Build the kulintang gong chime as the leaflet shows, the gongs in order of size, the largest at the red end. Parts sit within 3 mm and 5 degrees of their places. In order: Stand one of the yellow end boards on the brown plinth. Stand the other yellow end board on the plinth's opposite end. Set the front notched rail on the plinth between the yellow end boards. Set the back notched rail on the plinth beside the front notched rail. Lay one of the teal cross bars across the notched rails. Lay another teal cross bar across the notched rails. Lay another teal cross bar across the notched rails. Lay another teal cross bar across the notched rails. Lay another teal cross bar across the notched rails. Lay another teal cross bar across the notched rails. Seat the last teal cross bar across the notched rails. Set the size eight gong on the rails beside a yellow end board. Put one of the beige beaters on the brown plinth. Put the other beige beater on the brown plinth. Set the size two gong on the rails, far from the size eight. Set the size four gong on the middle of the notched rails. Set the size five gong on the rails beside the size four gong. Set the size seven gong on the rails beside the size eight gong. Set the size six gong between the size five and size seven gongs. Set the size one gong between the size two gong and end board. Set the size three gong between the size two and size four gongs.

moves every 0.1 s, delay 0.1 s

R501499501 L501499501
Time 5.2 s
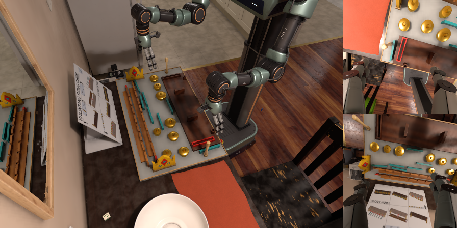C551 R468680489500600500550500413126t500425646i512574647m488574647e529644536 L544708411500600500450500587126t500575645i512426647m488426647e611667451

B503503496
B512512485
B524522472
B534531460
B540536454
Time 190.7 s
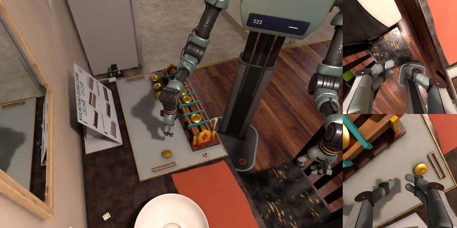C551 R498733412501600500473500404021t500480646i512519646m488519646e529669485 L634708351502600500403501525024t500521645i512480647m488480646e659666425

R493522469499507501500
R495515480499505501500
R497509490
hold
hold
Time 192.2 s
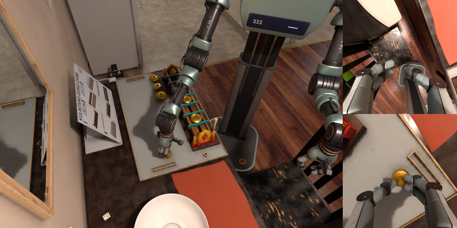C551 R494749396500600500461500408014t500485645i512515646m488516646e528660463 L634708351501600500403501525024t500521645i512480647m488480646e659666425

Rt500504500i500495500
Rt500501500m500496500
Ri500499500m500495500
Rm500495500
Ri500499500m500499500
R501498502t500507497i500495498m500497498
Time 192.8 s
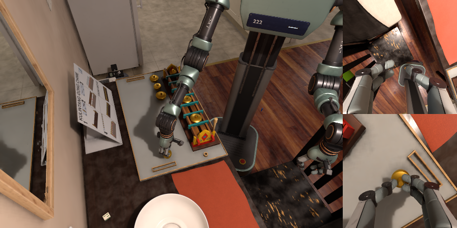C551 R494750396500600500461500408008t500486646i512512647m488511647e528660462 L634708352501600500403501525024t500521645i512480647m488480646e659666425

R501493502t500512495i500491497m500494497
R500485501t500511496i500492497m500494497
R500473500
R501463501i500492497
R501456501t500510496i500490496m500494497
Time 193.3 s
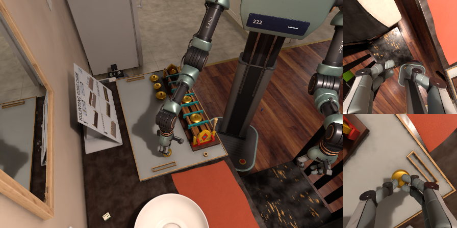C551 R494744396500600500461500408005t500489645i512512647m488510646e528662465 L634708351501600500403501525024t500521645i512480647m488480646e659666425

R500455501t500511495i500489496m500493497
R500464501t500512495m500492497
R500477501i500489495
R501489501
Ri500488495m500494498
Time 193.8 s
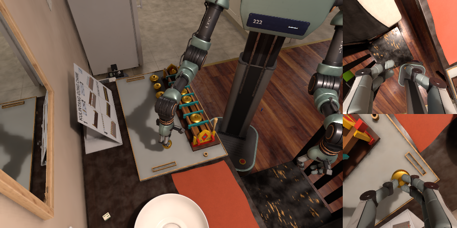C551 R494725397500600500462500408004t500489645i512512647m488509646e527663470 L634708352501600500403501525024t500521645i512480647m488480646e659666425

hold
hold
B499501500
B492504497
B480509491
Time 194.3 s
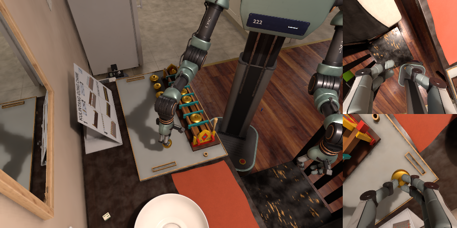C551 R494724397500600500461500408004t500489645i512512647m488509646e528663470 L634708352502600500403501525024t500521645i512480647m488480646e659666425

B467515485
B455521480
B448525478
B444527476
B446527477
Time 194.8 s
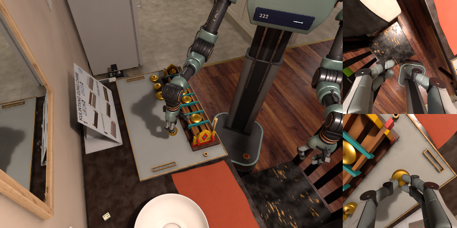C551 R503725418500600500456500410004t500489645i512512647m488509646e541664490 L640708365502600500405502531024t500521645i512480647m488480646e670666438

B450525478
B458520481
B469515486
B481509491
hold
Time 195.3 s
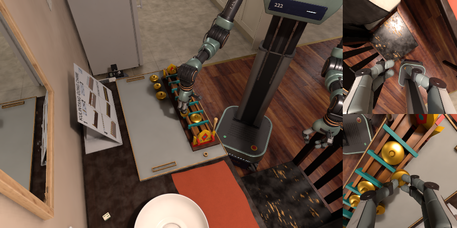C551 R518724445500600500450500414004t500489645i512512647m488509646e560663512 L651708382501600500407501538024t500521645i512480647m488480646e684666452

hold
hold
hold
R502497503
hold
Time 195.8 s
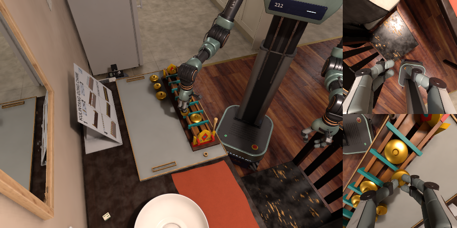C551 R518725446500600500449500414004t500489645i512512647m488509646e561663514 L650709382502600500408502538024t500521645i512480647m488480646e685666453

hold
hold
hold
hold
R500495510
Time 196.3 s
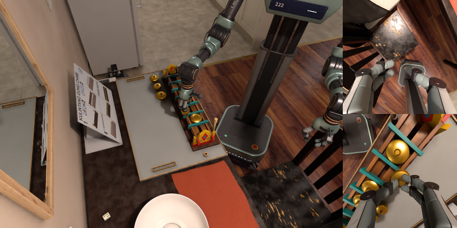C551 R518724447500600500449500414004t500489645i512512647m488509646e561663514 L651708383501600500408501538024t500521645i512480647m488480646e685666453

R499491521500499500500
R495489538499498500500
R492490552499497500500
R491494561499497500500
R491498562500497500500
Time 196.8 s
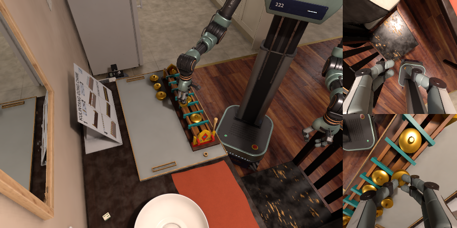C551 R517721458500600499451499413004t500489645i512512647m488509646e558666530 L651708383501600500408501538024t500521645i512480647m488480646e685666453

R492500563500496500500
R491499563499496500500
R491499564499497500500
R491499563500497500500
R493499559500497500500
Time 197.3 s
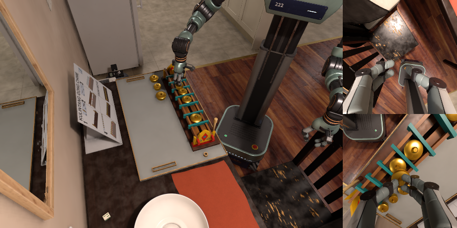C551 R511721494499600498457497410004t500489645i512512647m488509646e545654567 L651708383501600500408501538024t500521645i512480647m488480646e685666453

R494500553499497500500
R495506541
R497512527500498500500
R499512513
R500508505
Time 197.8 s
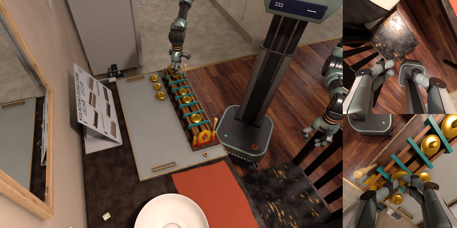C551 R508724518499600497461497408004t500489645i512512647m488509646e533626585 L650708383502600500408501538024t500521645i512480647m488480646e685666453

R501503501
R501500501
Rt500511495i500487494
hold
hold
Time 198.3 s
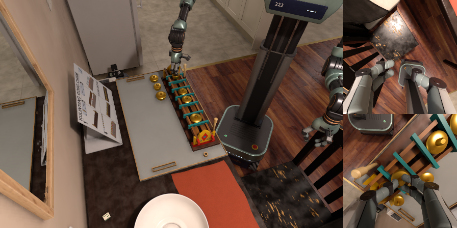C551 R507727519499600497462497408004t500489645i512512647m488509646e535629585 L651708383502600500408501538024t500521645i512480647m488480646e685666453

hold
hold
R503498501
hold
hold
R501498500
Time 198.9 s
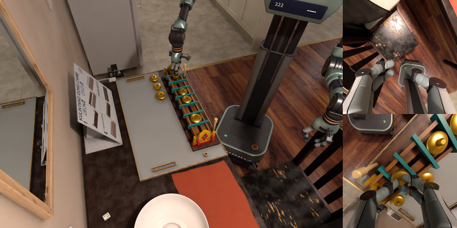C551 R508726519499600497462497408004t500489645i512511646m488509646e535628585 L650708383502600500408501538024t500521645i512480647m488480646e685666453

hold
R501500500
R501502501
R500504501
R500506501499500501500
R501509501
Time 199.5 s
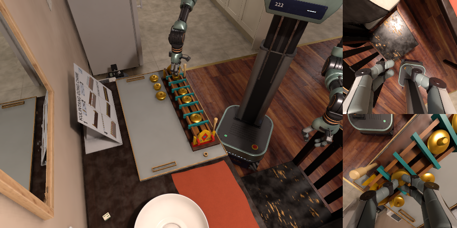C551 R507728519499600497462497408004t500489645i512511646m488509646e536631585 L650708383502600500408501538024t500521645i512480647m488480646e685666453

R501510501
R501509500
R501506500
R502503501
hold
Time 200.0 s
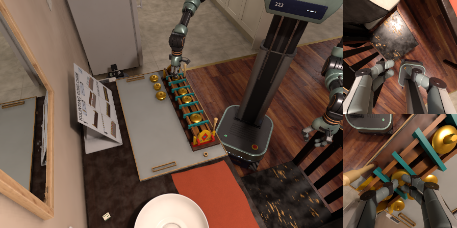C551 R507733519498600496462496408004t500489645i512511646m488509646e540637585 L650708383502600500408501538024t500521645i512480647m488480646e685666453

hold
R501499500
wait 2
Rt500506498i500493498m500497499
R501498500t500501500i500500501m500500501
Rt500498500i500502500m500502500
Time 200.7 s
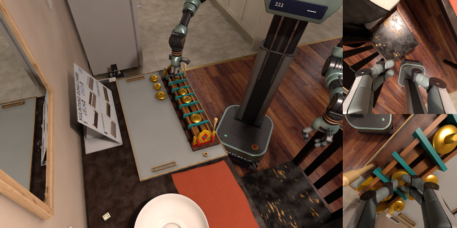C551 R507733519498600496462496408004t500489645i512512647m488509646e541638584 L651708383502600500408501538024t500521645i512480647m488480646e685666453

Rt500497500i500503500m500503500
Rt500496499i500503499m500504499
R501498501t500493499i500506499m500508500
R501494501t500494500m500508500
R501490501i500503500m500506501
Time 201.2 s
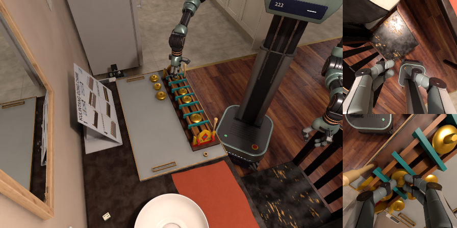C551 R507733519498600496462496408016t500483645i512517646m488515646e540637584 L650708383502600500408501538024t500521645i512480647m488480646e685666453

R502486501
R500484500500501500500m500501500
R492489500500505500500
R481495499501511499500
R463498498501520499500
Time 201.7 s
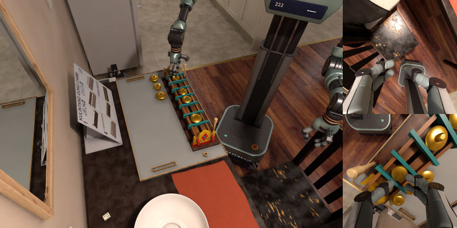C551 R505727519498600497457496410022t500480645i512519646m488519646e535630585 L651708383502600500408501538024t500521645i512480647m488480646e685666453

R449501498502526499500
R448510499502527499500
R457521498501523499500
R472529499501516500500
R486531500501509500500
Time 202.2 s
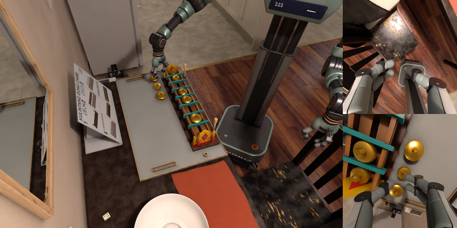C551 R481733518501600499424500435022t500480645i512519646m488519646e536644570 L650708383502600500408502538024t500521645i512480647m488480646e685666453

R496524501
R500515501
R501507501500500502500
hold
hold
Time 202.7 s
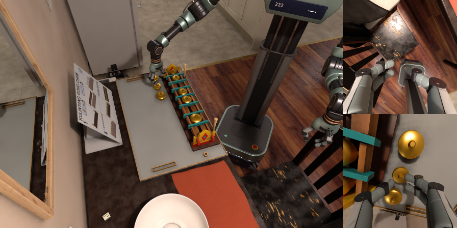C551 R478743518500600500421500439022t500480645i512519646m488519646e538651559 L651708383502600500408501538024t500521645i512480647m488480646e685666453

hold
R501502500
R501506500
R501509500
R501511500t500504500i500496500m500497500
R502510500t500505500i500495500m500496500
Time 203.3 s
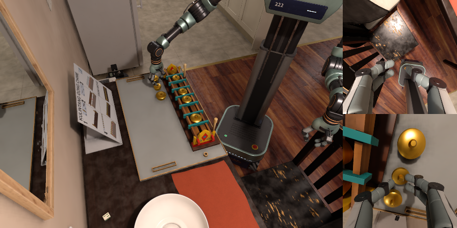C551 R478746518500600500421500439022t500480645i512519646m488519646e539652557 L651708383502600500408501538024t500521645i512480647m488480646e685666453

R502507501t500505500
R501503501t500505500i500495500m500496500
Rt500505500i500495500m500496500
Rt500505500i500495500m500496500
Rt500500499i500499500m500496500
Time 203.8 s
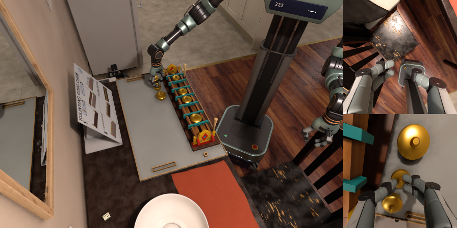C551 R478750518500600500421500439010t500487646i512513647m488514646e539653553 L650708383502600500408501538024t500521645i512480647m488480646e685666453

Rt500499500i500501500m500499501
R501499500t500506498i500496498m500497499
R501498500t500511496i500492497m500495497
R501493500t500511496
R501486501m500494497
R501474501i500492497
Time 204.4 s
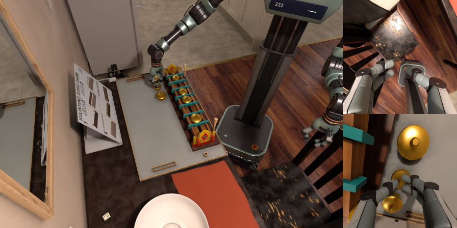C551 R478749518500600500421500439005t500489645i512511646m488512646e539653554 L650708383502600500408501538024t500521645i512480647m488480646e685666453

R502463500
R507455498500497500500t500509496i500491497m500493498
R515455496499494500500t500510495i500490496
R530465490499488500500t500512495i500489496m500492497
R544477484499481500500
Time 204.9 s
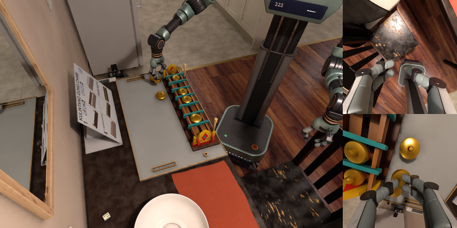C551 R481731517499600500423499436004t500490645i512511646m488511646e536644569 L650708383502600500408501538024t500521645i512480647m488480646e685666453

R553488480499477500500
R555494479499476500500
R547498482499480500500
R536499486499484500500
R524501491499489500500
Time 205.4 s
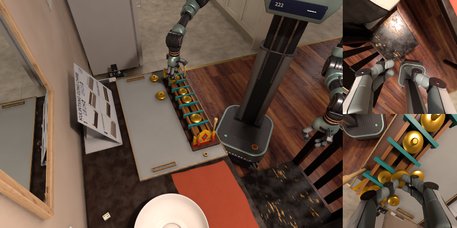C551 R505725507498600498452497412004t500490645i512511647m488511646e540643577 L651708383502600500408501538024t500521645i512480647m488480646e685666453

R514503495499494500500
R506503499
R502502500
hold
hold
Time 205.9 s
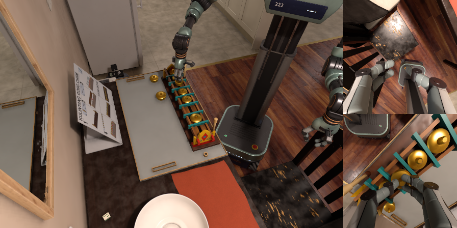C551 R512726505499600497462497408004t500490645i512511647m488511646e544647577 L650708383502600500408501538024t500521645i512480647m488480646e685666453

hold
R501500502
R501503502499500499500
R502506502
R502509501
R501510500
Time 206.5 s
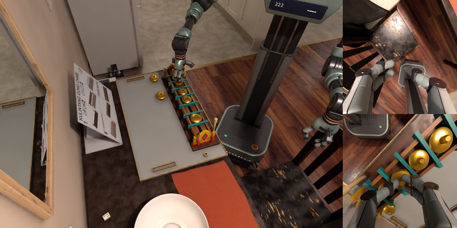C551 R512729505500600496461496408004t500490645i512511647m488511646e544647577 L650708383502600500408501538024t500521645i512480647m488480646e685666453

R501509500500500500500
R501507501
R501505501
R501502501
hold
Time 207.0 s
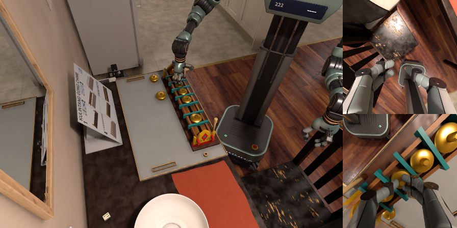C551 R512733505500600496461496408004t500490645i512511647m488511646e547651575 L651708383502600500408501538024t500521645i512480647m488480646e685666453

hold
Rt500506498i500494498m500496499
Rt500500499i500499500m500499500
Rt500499500i500502500m500502500
Rt500497500i500503500m500503500
Rt500497500i500504500m500504500
R501498500t500492500i500506500m500507500
R501495500i500506500m500508500
R501490500t500495500i500504500m500504500
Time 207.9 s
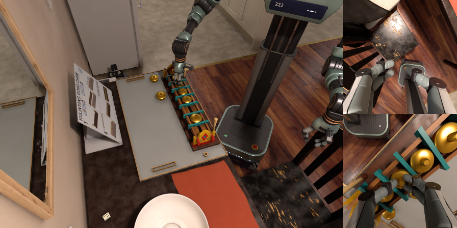C551 R512733505500600496462496408013t500485645i512515647m488515646e547651575 L651708383502600500408501538024t500521645i512480647m488480646e685666453

R501486501m500501500
R500484501500501500500
R496489499500506500500
R489495497500514500500
R479498495501524499500
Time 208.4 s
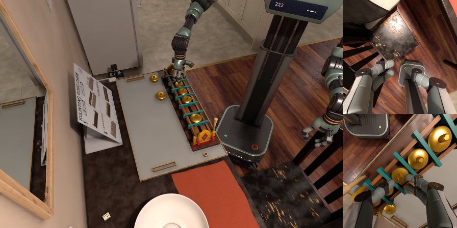C551 R511727505500600496458496409022t500480645i512519647m488519646e544647577 L651708383502600500408501538024t500521645i512480647m488480646e685666453

R472499493501531499500
R467500491501537500500
R466502491502538500500
R467512492502537500500
R471523493501533500500
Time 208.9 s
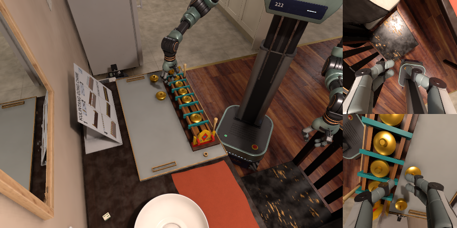C551 R496728501500600499416499446022t500480645i512519647m488519646e541651565 L650708383502600500408501538024t500521645i512480647m488480646e685666453

R477530494500527500500
R484529496500519501500
R492522498501511501500
R498513500
R500505501500501501500
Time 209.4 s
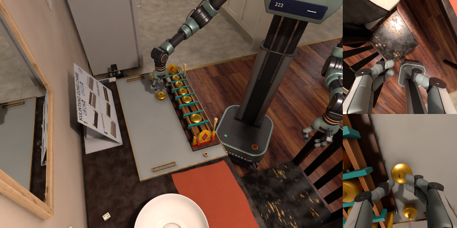C551 R485741498501600500401501486022t500480645i512519647m488519646e542656548 L650708383502600500408501538024t500521645i512480647m488480646e685666453

R501501501
hold
hold
R501502500
R501506500
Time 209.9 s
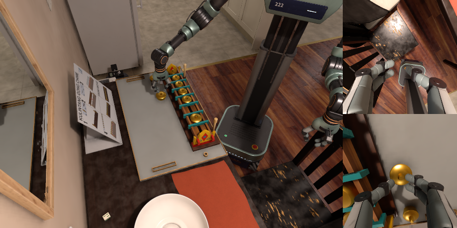C551 R485743498500600500401500487022t500480645i512519647m488519646e542657546 L651708383502600500408501538024t500521645i512480647m488480646e685666453

R501510500
R501511500t500504500i500495499m500497500
R501510501t500505500i500494499m500496500
R501507500t500505500i500494500
R502504500t500505500i500495500m500496500
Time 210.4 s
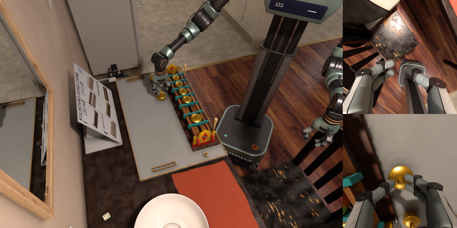C551 R485748498500600500401500487017t500483645i512516646m488517646e543657542 L651708383502600500408501538024t500521645i512480647m488480646e685666453

Rt500505500i500496500m500496500
Rt500505500i500495500m500496500
R501499502t500500499i500495500m500496500
Rt500499500i500495500m500501500
Rt500506498i500498499m500497499
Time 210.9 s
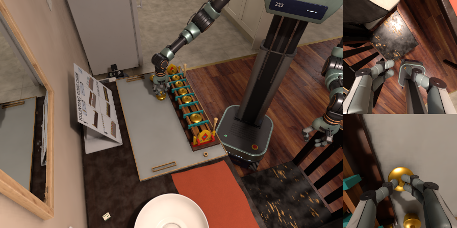C551 R485750498500600500401500487008t500487646i512510647m488513647e543657541 L651708383502600500408501538024t500521645i512480647m488480646e685666453

R501498501t500512496i500496498m500494498
R501494501t500516493i500493496m500490496
R501486500t500511495m500492497
R503474497499499500500t500510495i500492496m500490496
R507463491499498500500t500510496
